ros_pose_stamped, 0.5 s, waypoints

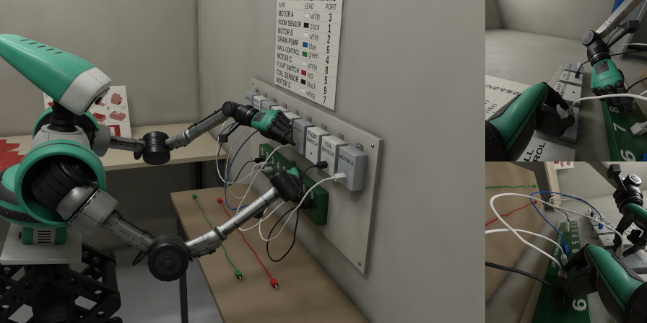R 677 -153 976, 69 27 -68, -11 96 27, 1, tips 17 36 124, 16 59 125, 7 45 62, -10 43 55, -22 42 50. L 677 -85 1124, 72 -41 -56, 9 86 -50, 1, tips 17 -35 123, 17 -58 125, 7 -45 63, -10 -43 56, -22 -42 51. Base. Camera 143 -1232 1522, 30 89 -34, 95 -32 1
right_pose: {position: {x: 0.6768, y: -0.1527, z: 0.9764}, orientation: {x: 0.000, y: 0.916, z: 0.145, w: 0.375}}
right_gripper: {position: 0.0012}
right_thumb: {thumb_x: 0.0175, thumb_y: 0.0356, thumb_z: 0.1236}
right_index: {index_x: 0.0160, index_y: 0.0586, index_z: 0.1251}
right_middle: {middle_x: 0.0067, middle_y: 0.0450, middle_z: 0.0624}
right_ring: {ring_x: -0.0103, ring_y: 0.0429, ring_z: 0.0555}
right_little: {little_x: -0.0220, little_y: 0.0421, little_z: 0.0504}
left_pose: {position: {x: 0.6768, y: -0.0854, z: 1.1237}, orientation: {x: -0.063, y: 0.882, z: -0.258, w: 0.389}}
left_gripper: {position: 0.0013}
left_thumb: {thumb_x: 0.0173, thumb_y: -0.0352, thumb_z: 0.1233}
left_index: {index_x: 0.0167, index_y: -0.0582, index_z: 0.1247}
left_middle: {middle_x: 0.0066, middle_y: -0.0449, middle_z: 0.0626}
left_ring: {ring_x: -0.0100, ring_y: -0.0427, ring_z: 0.0557}
left_little: {little_x: -0.0219, little_y: -0.0416, little_z: 0.0507}
base: {forward: 0.0000, left: 0.0000, turn_left: 0.000}

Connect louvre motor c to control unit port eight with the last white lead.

right_pose: {position: {x: 0.6862, y: -0.1548, z: 0.9722}, orientation: {x: 0.011, y: 0.917, z: 0.140, w: 0.374}}
right_gripper: {position: 0.0000}
right_thumb: {thumb_x: 0.0187, thumb_y: 0.0680, thumb_z: 0.1077}
right_index: {index_x: 0.0227, index_y: 0.0263, index_z: 0.1076}
right_middle: {middle_x: 0.0066, middle_y: 0.0453, middle_z: 0.0634}
right_ring: {ring_x: -0.0105, ring_y: 0.0431, ring_z: 0.0555}
right_little: {little_x: -0.0214, little_y: 0.0418, little_z: 0.0511}
left_pose: {position: {x: 0.6890, y: -0.0844, z: 1.1189}, orientation: {x: -0.071, y: 0.883, z: -0.252, w: 0.389}}
left_gripper: {position: 0.0000}
left_thumb: {thumb_x: 0.0185, thumb_y: -0.0654, thumb_z: 0.1086}
left_index: {index_x: 0.0222, index_y: -0.0270, index_z: 0.1077}
left_middle: {middle_x: 0.0066, middle_y: -0.0447, middle_z: 0.0624}
left_ring: {ring_x: -0.0096, ring_y: -0.0413, ring_z: 0.0571}
left_little: {little_x: -0.0212, little_y: -0.0407, little_z: 0.0514}
base: {forward: 0.0007, left: -0.0001, turn_left: -0.001}
